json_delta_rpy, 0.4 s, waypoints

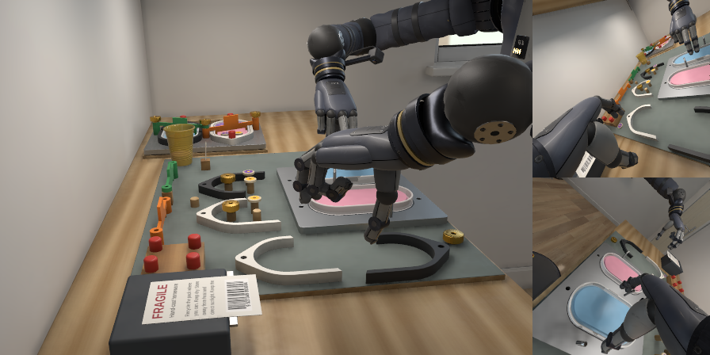R 448 -61 80, 1 -1 -100, 0 100 0, 96, tips 15 -11 123, 23 100 126, 7 101 125, -10 43 57, -22 42 52. L 550 342 127, 18 -27 -95, -64 70 -32, 73, tips 15 -2 124, 24 -88 125, 6 -92 125, -10 -40 66, -21 -39 59. Base. Camera 682 869 360, -8 -94 -33, -99 10 -3

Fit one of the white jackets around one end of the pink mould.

{"right": {"position": {"x": 14.0, "y": -61.7, "z": 30.0}, "rotation": {"roll": 0.3, "pitch": 0.3, "yaw": -15.3}, "thumb": {"thumb_x": 0.1, "thumb_y": 0.1, "thumb_z": 0.1}, "index": {"index_x": 0.0, "index_y": 4.0, "index_z": -1.0}, "middle": {"middle_x": 0.0, "middle_y": 3.3, "middle_z": -0.1}, "ring": {"ring_x": 0.1, "ring_y": -3.4, "ring_z": 7.0}, "little": {"little_x": 0.5, "little_y": -2.0, "little_z": 6.0}}, "left": {"position": {"x": 64.7, "y": -56.6, "z": -40.0}, "rotation": {"roll": 7.6, "pitch": 7.3, "yaw": 27.4}, "grip": 0.40, "thumb": {"thumb_x": 0.0, "thumb_y": -19.6, "thumb_z": 0.0}, "index": {"index_x": 0.1, "index_y": 13.5, "index_z": 0.1}, "middle": {"middle_x": 0.0, "middle_y": 20.1, "middle_z": 0.0}, "ring": {"ring_x": -0.3, "ring_y": 0.5, "ring_z": 0.4}, "little": {"little_x": 0.3, "little_y": 0.0, "little_z": 0.0}}, "base": {"forward": -0.2, "left": 0.0, "turn_left": 0.0}}
